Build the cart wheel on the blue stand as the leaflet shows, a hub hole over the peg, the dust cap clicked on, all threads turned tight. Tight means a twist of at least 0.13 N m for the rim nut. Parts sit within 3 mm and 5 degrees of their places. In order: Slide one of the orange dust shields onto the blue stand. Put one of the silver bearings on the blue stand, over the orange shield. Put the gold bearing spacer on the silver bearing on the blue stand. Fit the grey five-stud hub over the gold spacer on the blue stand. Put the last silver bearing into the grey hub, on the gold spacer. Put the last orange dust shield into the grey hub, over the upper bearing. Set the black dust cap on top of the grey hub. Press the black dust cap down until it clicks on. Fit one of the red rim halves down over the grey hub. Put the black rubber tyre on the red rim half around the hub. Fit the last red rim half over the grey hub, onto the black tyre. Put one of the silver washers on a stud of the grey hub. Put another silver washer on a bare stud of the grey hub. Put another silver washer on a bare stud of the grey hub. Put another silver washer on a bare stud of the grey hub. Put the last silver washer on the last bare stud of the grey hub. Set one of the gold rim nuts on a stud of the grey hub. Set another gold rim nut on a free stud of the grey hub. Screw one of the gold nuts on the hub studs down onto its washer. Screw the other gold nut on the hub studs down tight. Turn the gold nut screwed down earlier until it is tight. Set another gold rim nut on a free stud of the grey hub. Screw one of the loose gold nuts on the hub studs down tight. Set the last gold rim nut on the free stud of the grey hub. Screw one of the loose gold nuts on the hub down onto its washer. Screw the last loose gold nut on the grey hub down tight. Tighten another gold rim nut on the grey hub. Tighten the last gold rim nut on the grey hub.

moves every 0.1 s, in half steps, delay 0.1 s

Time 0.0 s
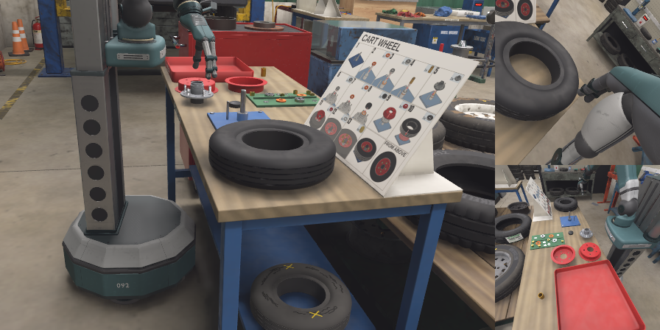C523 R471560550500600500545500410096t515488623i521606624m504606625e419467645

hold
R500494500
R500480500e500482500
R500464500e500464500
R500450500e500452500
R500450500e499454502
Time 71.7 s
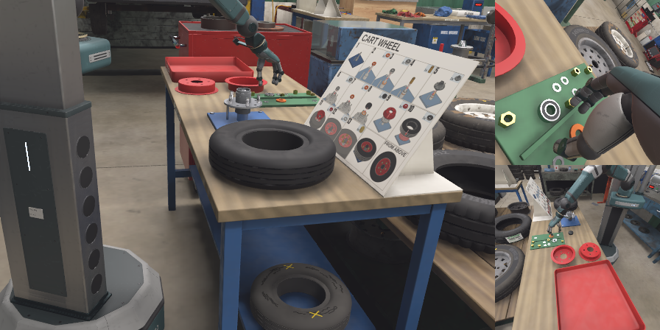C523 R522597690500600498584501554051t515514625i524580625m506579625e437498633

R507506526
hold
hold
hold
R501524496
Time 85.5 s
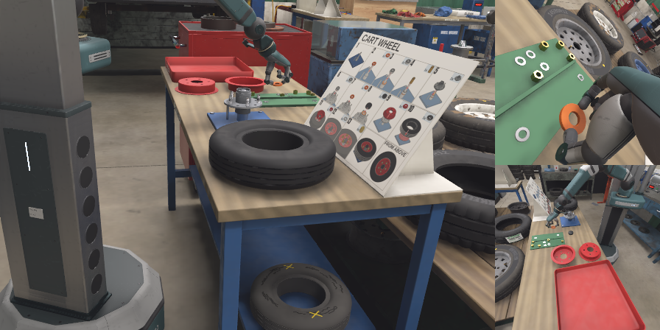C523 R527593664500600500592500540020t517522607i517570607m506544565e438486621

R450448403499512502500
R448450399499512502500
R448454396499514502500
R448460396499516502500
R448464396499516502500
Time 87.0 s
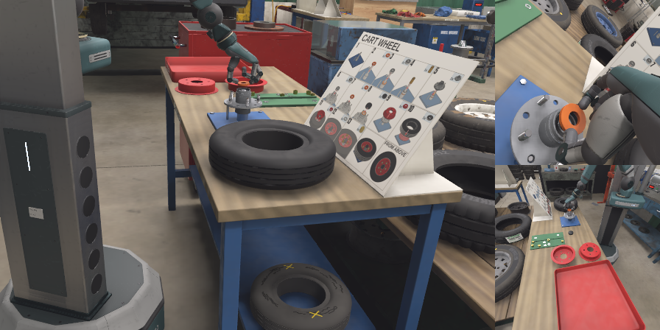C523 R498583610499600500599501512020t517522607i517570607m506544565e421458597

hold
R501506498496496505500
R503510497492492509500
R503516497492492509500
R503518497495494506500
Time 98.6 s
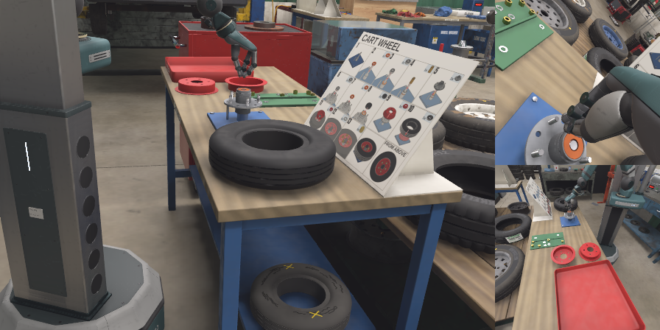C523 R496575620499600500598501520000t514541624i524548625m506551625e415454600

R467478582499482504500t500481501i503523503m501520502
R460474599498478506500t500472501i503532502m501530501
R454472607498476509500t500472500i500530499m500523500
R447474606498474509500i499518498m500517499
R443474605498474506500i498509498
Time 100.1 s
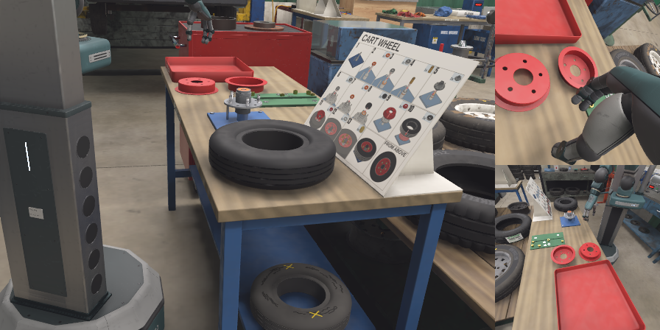C523 R449558686487598484564520574060t515509624i524584625m507585625e392448618

R394480566493474505500
R391482561493474505500
R388484556493474505500
R386484549493474505500
R384484545492474504500
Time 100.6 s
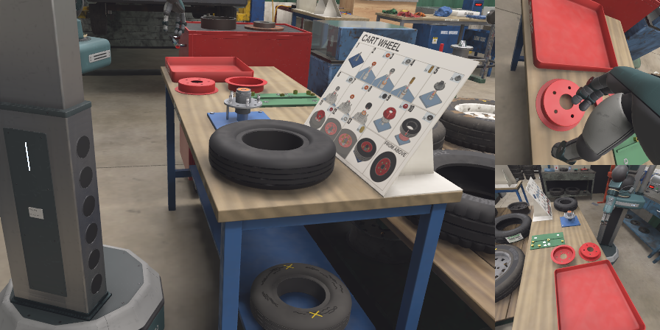C523 R422553701488596475544528585060t515509624i523584625m507585625e384447622

R382486538492472504500
R380486534492472504500
R378486527492474504500
R376488520492474504500
R376488513490472502500
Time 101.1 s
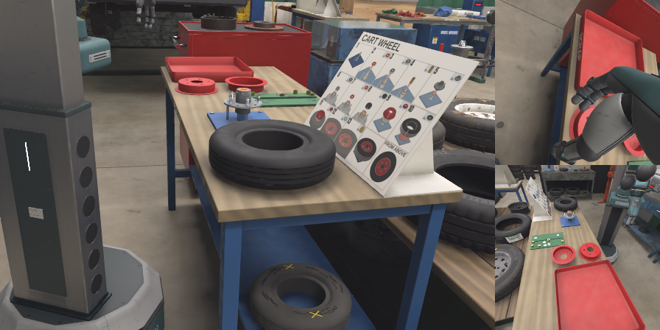C523 R396550709492594467524534591060t515509624i523584625m507585625e377447624

R376488507492472501500
R375490501492472501500
R374492496492474501500
R375492489490474500500
R377494483490472500500
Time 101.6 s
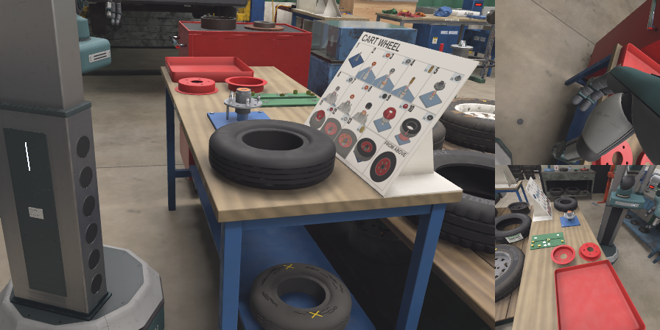C523 R363546710501591458499542591060t515509624i523584625m507585625e367447626

R378494475491472498500
R379494468491472498500
R381494462491472498500
R385496458491472498500
R387498452491472498500
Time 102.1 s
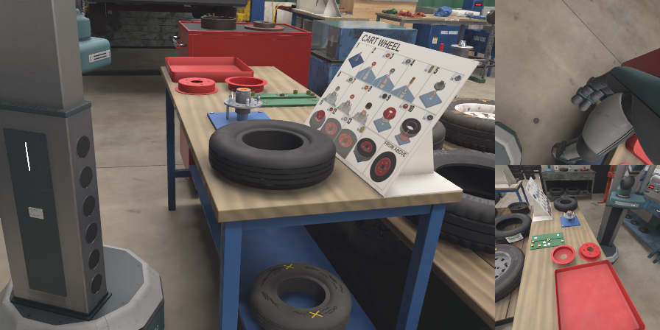C523 R333545702514587452477550584060t515509624i523584625m507585625e357448626

R389498446491472498500
R396498444493472496500
R406500444493474496500
R427500453494480498500
R450500467497486497500
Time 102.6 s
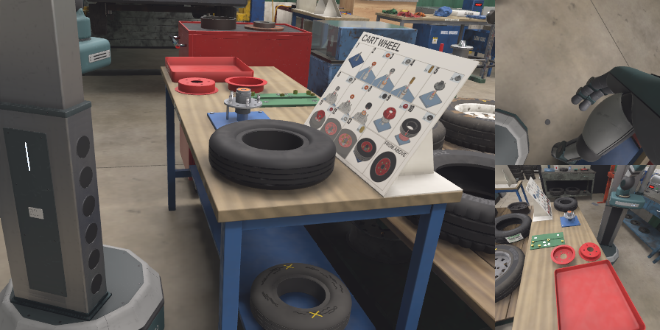C523 R308544689528583451459556572060t515509624i523584625m507585625e348449624

R475500483
hold
hold
hold
R514522509502504501500
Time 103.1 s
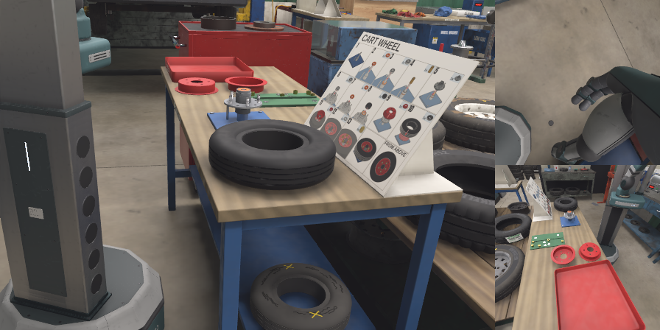C523 R303544686530582452456557569060t515509624i523584625m507585625e347449624

R527546517505508504500
R541572526509512505500
R550586530512514507500
R556594530512514507500
R558596530513516506500
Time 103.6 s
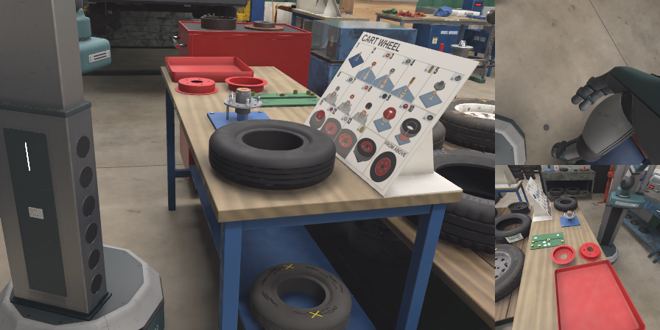C523 R313562692522587455461550578060t515509624i523584625m507585625e348451630

R560596528515516507500
R562596525515516507500
R563594521516514505500
R564596516515514504500
R564596513515516504500
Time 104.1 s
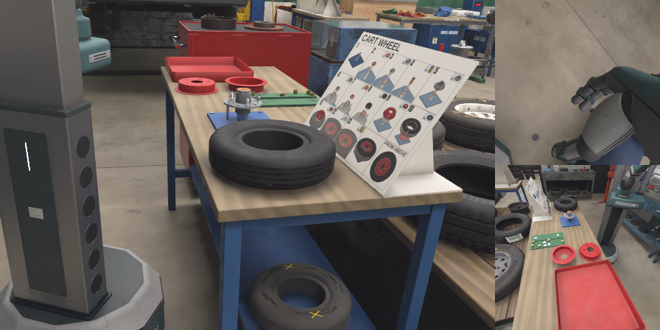C523 R328587698512592464471538588060t515509624i523584625m507585625e351458641

R566596510515516504500
R566594507515516504500
R567596503515516504500
R568596499516516503500
R569596494516514503500
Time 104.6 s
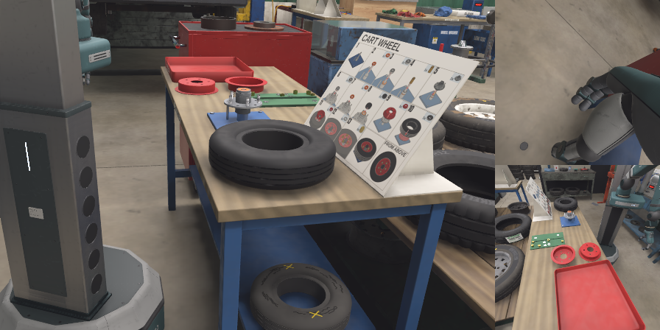C523 R342609700505596473482527594060t515509624i523584625m507585625e354468653

R567596490514514501500
R565596486514516501500
R565596483514516501500
R565596481516516500500
R563596477516516500500
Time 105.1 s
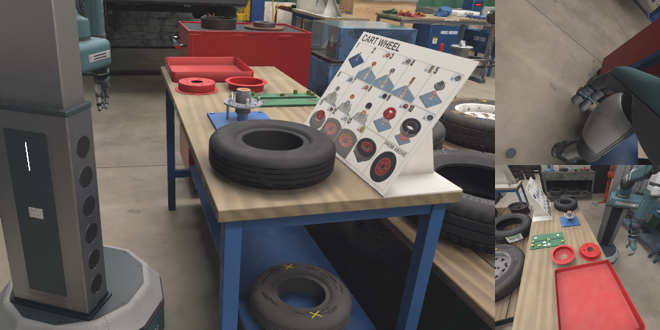C523 R358634697501599485495515599060t515509624i523584625m507585625e362488667

R560596474516516500500
R557592471516514500500
R553584473514514499500
R542566477511510499500
R530546486507508498500
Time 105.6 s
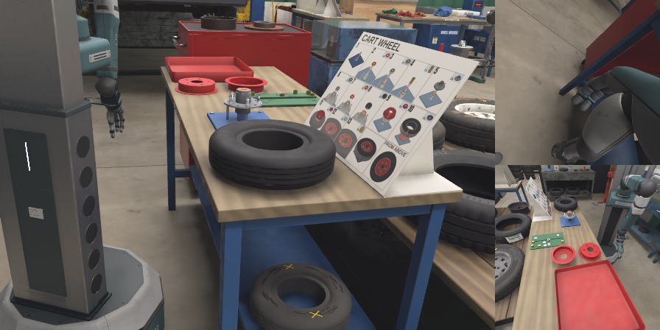C523 R373659690500600498509502600060t515509624i523584625m507585625e375518675

R516522493
R507508498
hold
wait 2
R500502500
R500508500e500510500
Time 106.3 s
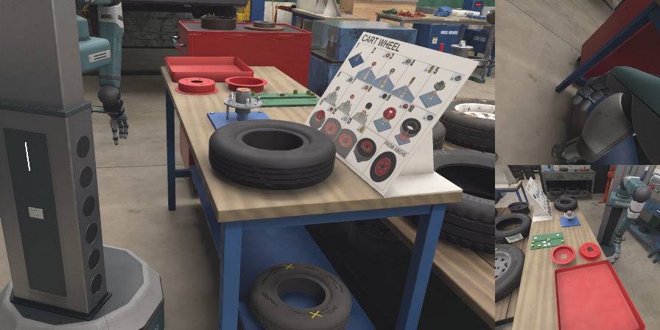C523 R375662689500600500510500599060t515509624i523584625m507585625e377522675

R500516500e500518500
R500524500e500524500
R500530500e500530500
R500536500e500536500
R500540500e500542500
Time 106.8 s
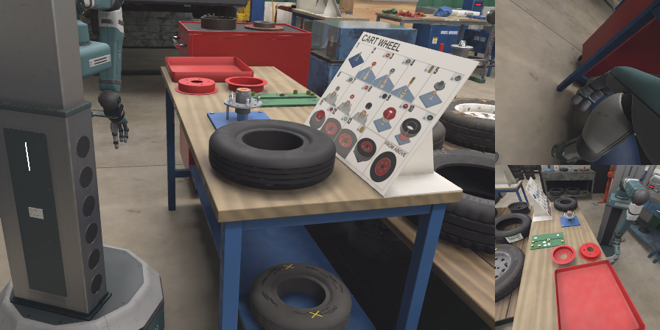C523 R375668689500600500510500599060t515509624i523584625m507585625e377529675

R500548500e500548500
R500548500e500550500
R498546499e500546500
R498540499e500542500
R500540500e500540500
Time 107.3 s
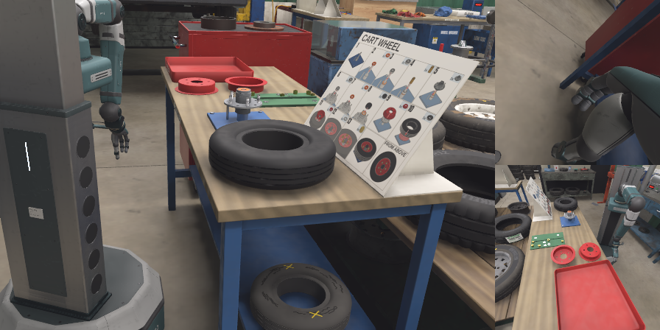C523 R375679689500600500510500599060t515509624i523584625m507585625e377539675

R500538500e500538500
R500536500e500538500
R500532500e498534499
R500530500e501532498
R500530500e500530500
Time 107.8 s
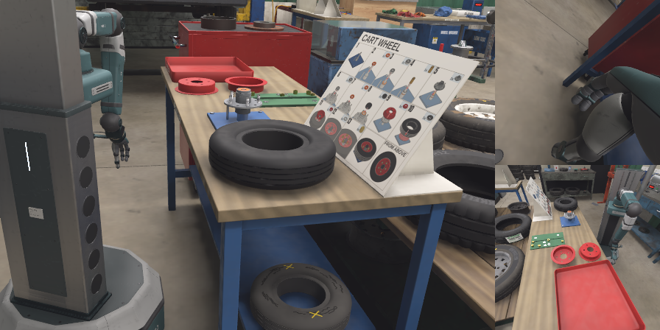C523 R375689689500600500510500599060t515509624i523584625m507585625e377550675

R500530500e500532500
R500530500e502534501
R500528500e502530501
R500526500e499528502
R500524500e499526502
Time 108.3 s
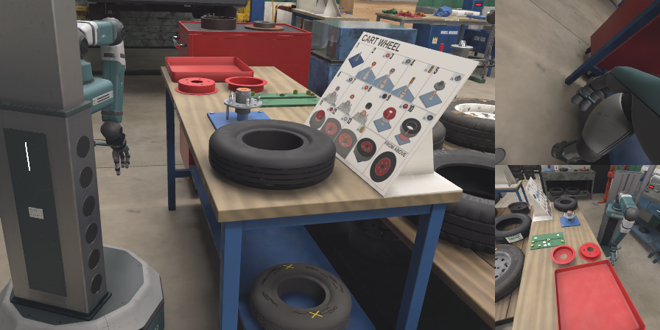C523 R375696689500600500510500599060t515509624i524584625m507585625e377557675

R500524500e499526502
R500524500e499526502
R500524500e499526502
R500524500e499526502
R500524500e499526502
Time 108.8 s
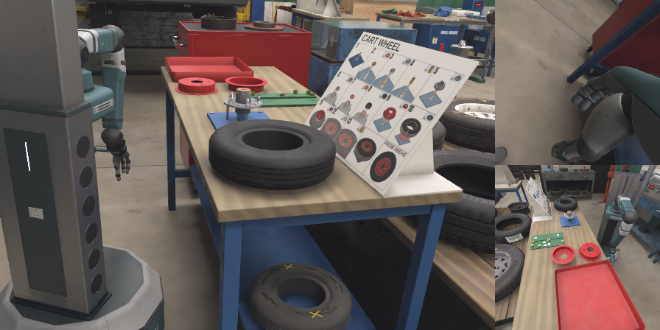C523 R375703689500600500510500599060t515509624i523584625m507585625e377564675

R500524500e499526502
R500524500e499526502
R500524500e499528502
R500526500e499528502
R500526500e499528502
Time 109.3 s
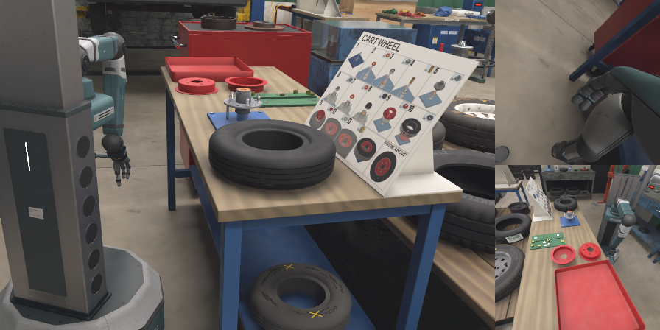C523 R375709689500600500510500599060t515509624i523584625m507585625e377570675

R500524500e500526500
R500524500e499526502
R500524500e499528502
R500526500e499528502
R500524500e499526502
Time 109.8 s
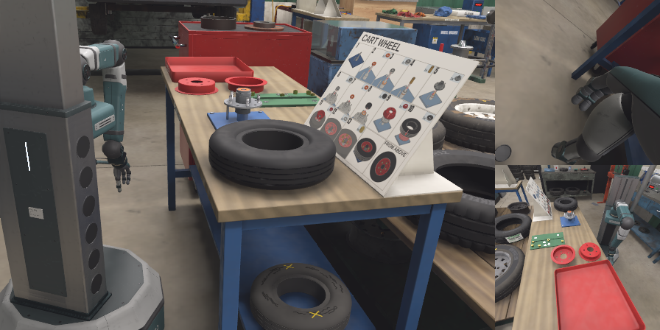C523 R375716689500600500510500599060t515509624i523584625m507585625e377576675

R500524500e499528502
R500524500e499526502
R500526500e499528502
R500524500e500528500
R500524500e499526502
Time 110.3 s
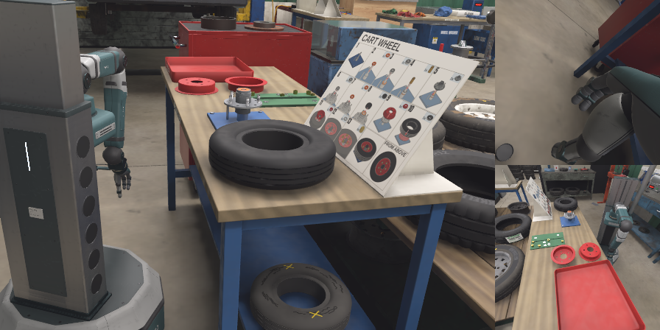C523 R375722689500600500510500599060t515509624i524584625m507585625e377583675

R500524500e499526502
R500524500e499526502
R500524500e499526502
R500524500e499526502
R500524500e499526502
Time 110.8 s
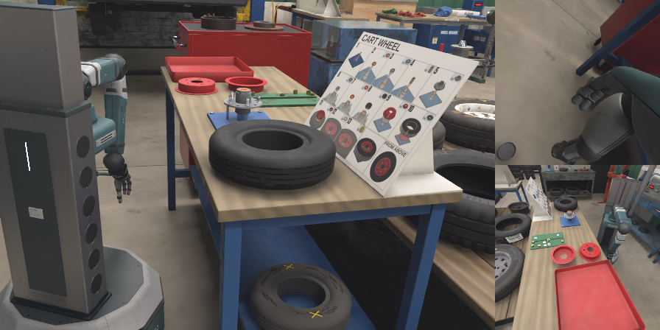C523 R375728689500600500510500599060t515509624i524584625m507585625e377589675

R500522500e499524502
R500522500e499524502
R500522500e499524502
R500522500e499524502
R500522500e499524502
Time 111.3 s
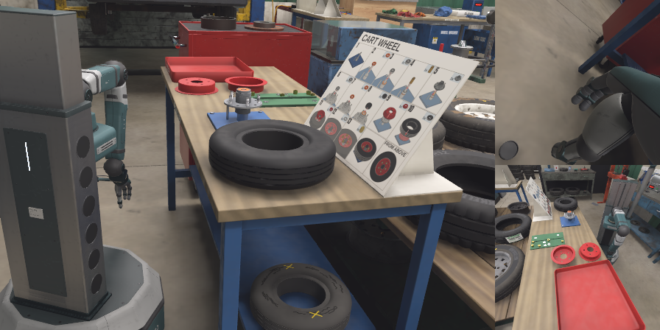C523 R375734689500600500510500599060t515509624i524584625m507585625e377595675

R500522500e499524502
R500522500e499524502
R500522500e499524502
R500524500e499526502
R500526500e499528502
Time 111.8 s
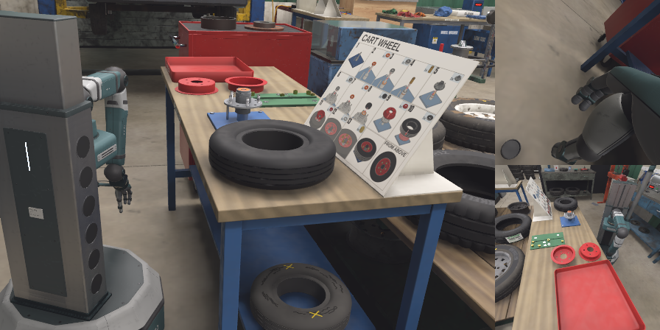C523 R375740689500600500510500599060t515509624i523584625m507585625e377601675

R500526500e499528502
R500524500e499526502
R500522500e499524502
R500522500e499524502
R500522500e499524502
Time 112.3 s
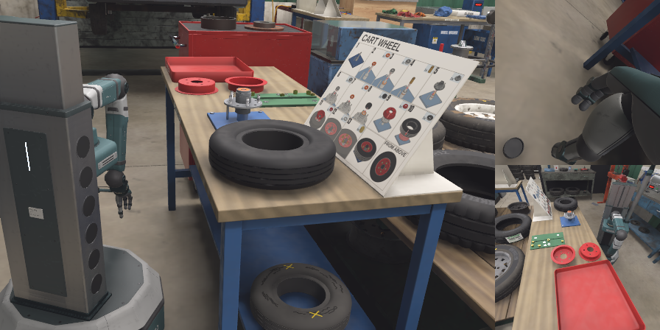C523 R375746689500600500510500599060t515509624i523584625m507585625e377607675

R500522500e499526502
R500522500e499524502
R500522500e499524502
R500522500e499524502
R500522500e499524502
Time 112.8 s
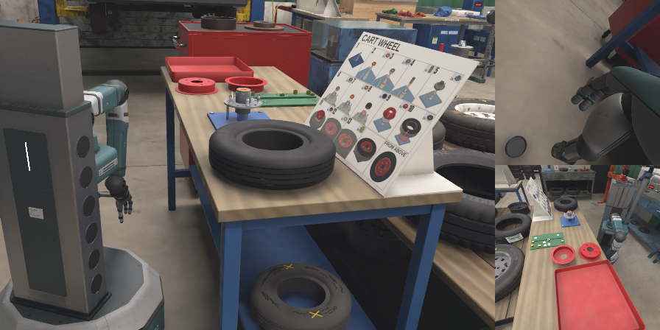C523 R375752689500600500510500599060t515509624i523584625m507585625e377613675

R500522500e499524502
R500522500e499524502
R500522500e499524502
R500522500e499524502
R500522500e499524502
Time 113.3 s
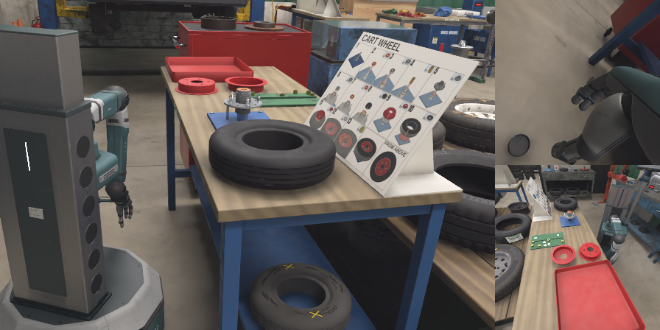C523 R375758689500600500510500599060t515509624i524584625m507585625e377619675

R500520500e499522502
R500516500e499518502
R500510500e500512500
hold
hold
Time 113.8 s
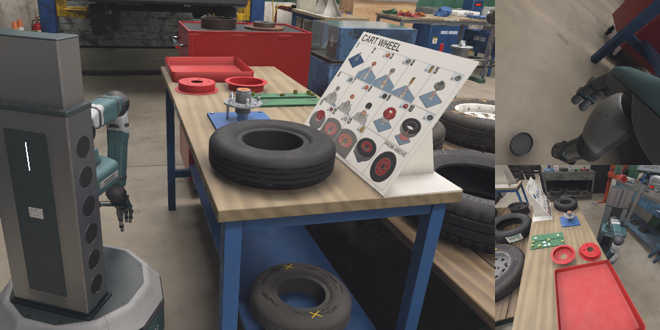C523 R375762689500600500510500599060t515509624i523584625m507585625e377622675

hold
R500504500
R500512500e500514500
R500526500e500528500
R500542500e500542500
R500552500e500554500
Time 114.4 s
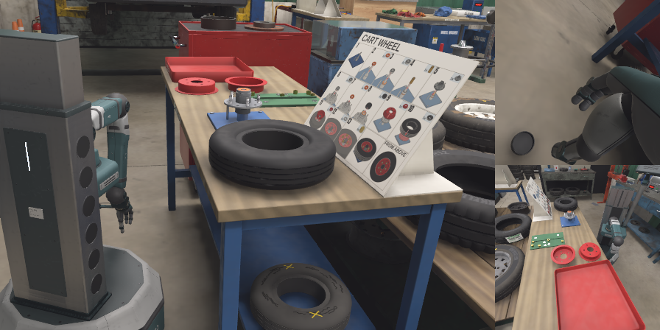C523 R375766689500600500510500599060t515509624i524584625m507585625e377627675

R500552500e500554500
R500548500e500550500
R500548500e500548500
R500548500e500550500
R500546500e500548500
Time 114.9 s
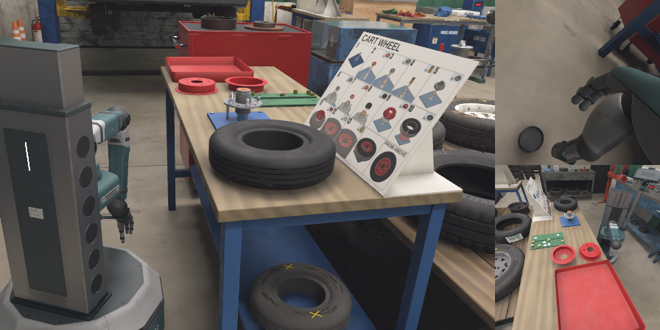C523 R375779689500600500510500599060t515509624i524584625m507585625e377640675

R500544500e500544500
R500542500e500544500
R498540499e500542500
R498534499e499536502
R500522500e499524502
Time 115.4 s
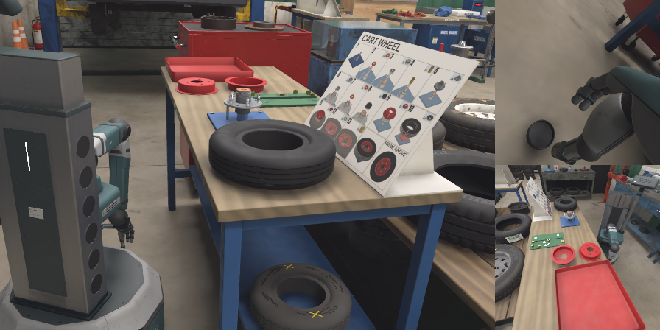C523 R375790689500600500510500599060t515509624i523584625m507585625e377651675

hold
hold
Re499500502
hold
hold
B497500500
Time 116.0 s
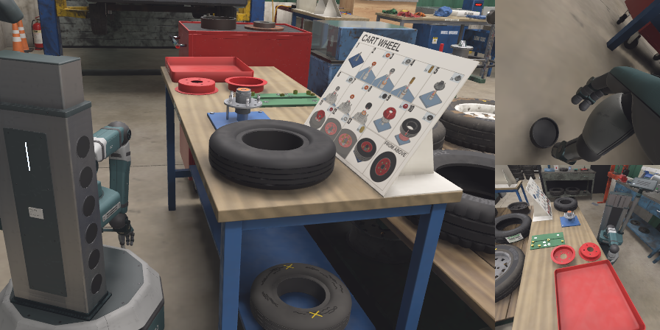C523 R375792689500600500510500599060t515509624i523584625m507585625e377652675

B487500500
B472500500
B457500500
B447500501
B443500501
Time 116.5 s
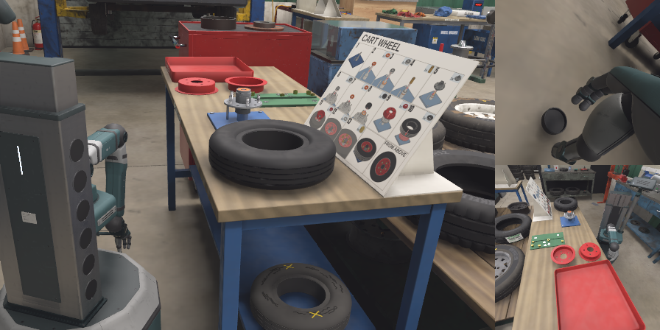C523 R371792677500600499510501599060t515509624i523584625m507585625e373652660

B446500501
B455500500
B469500500
hold
hold
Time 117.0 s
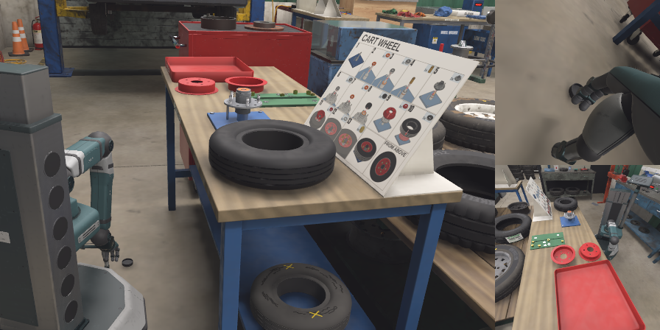C523 R366792655500600500510500600060t515509624i523584625m507585625e368652641

hold
hold
hold
hold
Rt500498500i499503500m499495499
Rt500491501i497510501m498479489
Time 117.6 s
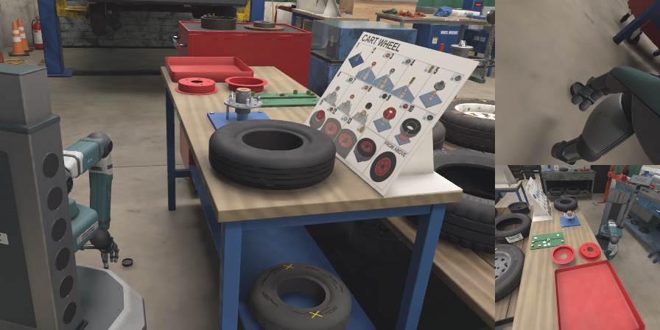C523 R366792656500600500510500600060t515509624i523585625m506584625e368652641

Rt500484500i494515500m499465472
Rt500482499i494515499m500466457
Rt500487498i494511498m502480465
Ri497506498m502493480
Rm500498493
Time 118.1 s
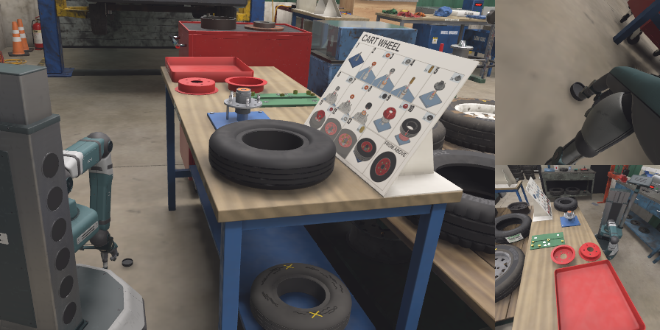C523 R366792656500600500510500600070t515489623i515604624m506544580e368652641

Rm500500494
R502498501t500505501i500493501
R505494507505508504500t500511501i500487501
R510488516508514509500t500515501
R514482524511522512500t500513500
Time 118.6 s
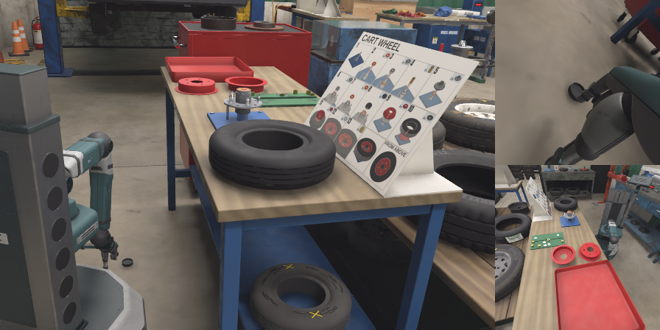C523 R366791657498600502513499599058t515496624i515593627m506544574e368652641

R519476531515526517500t500510500i500495499
R522474533516530518500t500508500i500493500m500500499
R522474533518530520500t500503500i500497500m500499500
R520474532518528520500t500510500i500492500m500500499
R520476529518528520500t500499500i500501500m500500501
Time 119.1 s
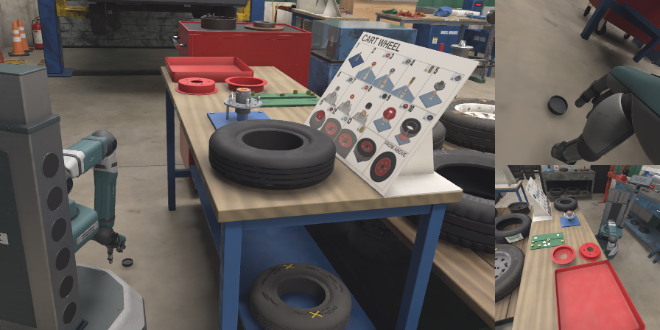C523 R371784666484597518540489591039t515510624i515584626m506543574e373649640

R518478525519526521500i500501500
R518480522519526521500
R515480520519526521500t500498500
R513482519519524524500
R511484514519524524500
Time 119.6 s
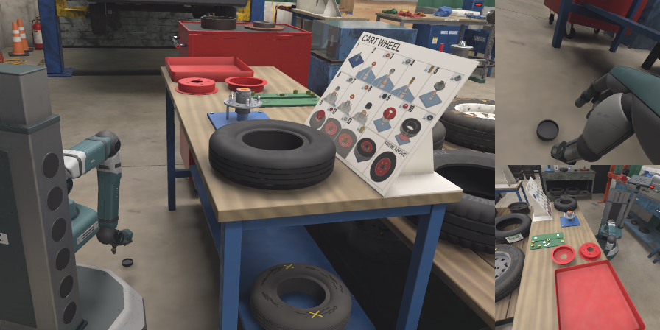C523 R374778673473588539562485577041t515508625i515585626m506544575e376650640

R511486512521522525500
R510488510521522525500
R510488510521520525500
R510488510521520525500
R510488510523518526500
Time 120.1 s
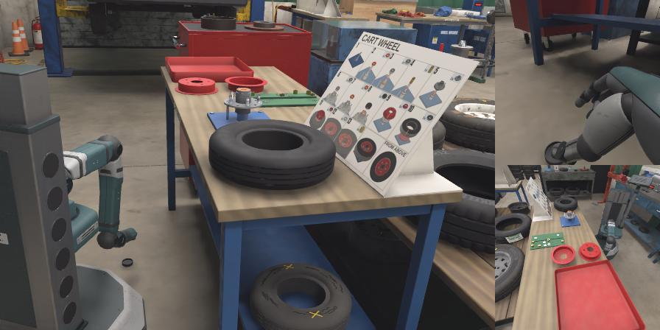C523 R377774676464572560578488561041t515508625i515585626m506544575e378655640

R510488510523518526500
R510488510523516526500
R508488512523516526500
R507490511521514525500
R506492508515510520500
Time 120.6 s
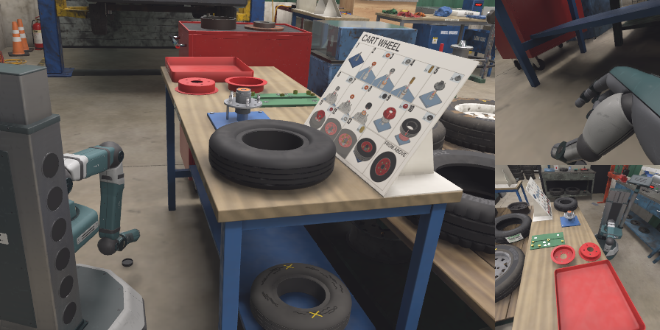C523 R378770680460549577588497548041t515508625i515585626m506544575e378661639

R505494507510506513500
hold
hold
R501500498500500500500
hold
hold
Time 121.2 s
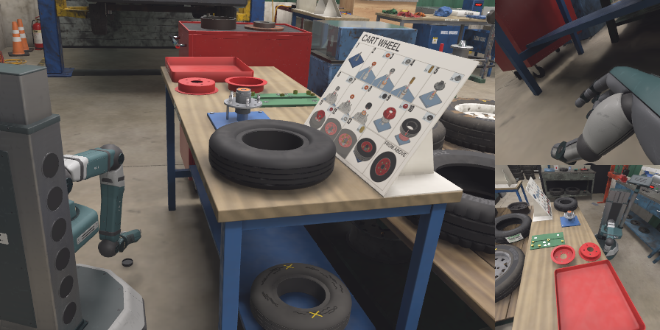C523 R379769681460543581589500545041t515508625i515585626m506544575e379662639

R500506500e500508500
R500518500e500520500
R500534500e500534500
R500544500e500546500
R500554500e498556499
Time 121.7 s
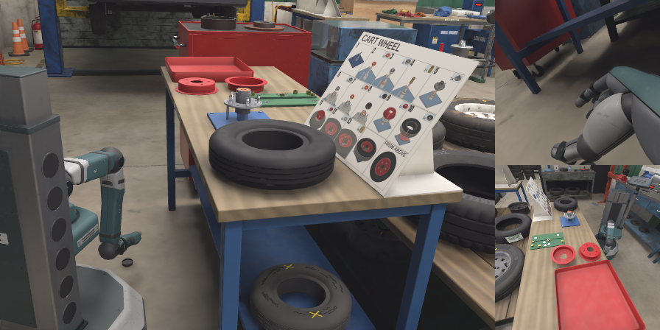C523 R379774681460543581589500545041t515508625i515585626m506544575e379669639

R500556500e498558499
R500550500e500552500
R500548500e500548500
R500548500e500548500
R500548500e500548500
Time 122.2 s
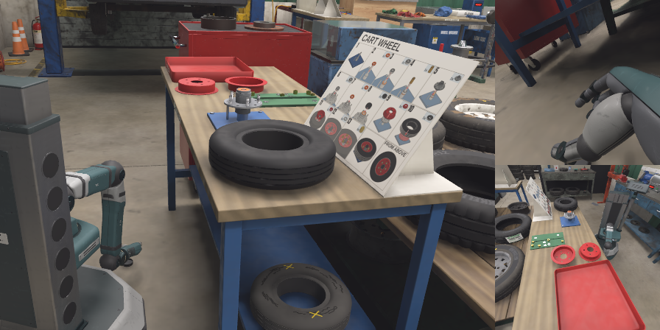C523 R379788681460543581589500545041t515508625i515585626m506544575e378682638

R500546500e500546500
R500544500e500546500
R500544500e500546500
R500544500e500546500
R500542500e500542500
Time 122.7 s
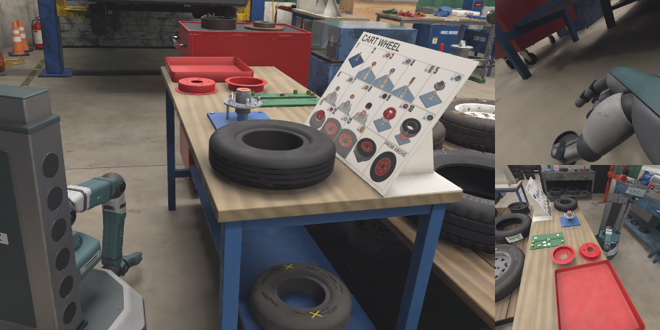C523 R379799681460543581589500545041t515508625i515585626m506544575e378692638

R500532500e502534501
R500520500e502520501
hold
hold
hold
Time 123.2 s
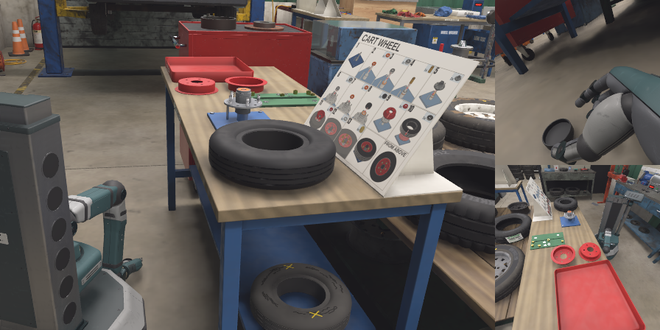C523 R379805681460543581589500545041t515508625i515585626m506544575e378698639

hold
hold
R494514513502498501500
R488526524502496501500
R484530529
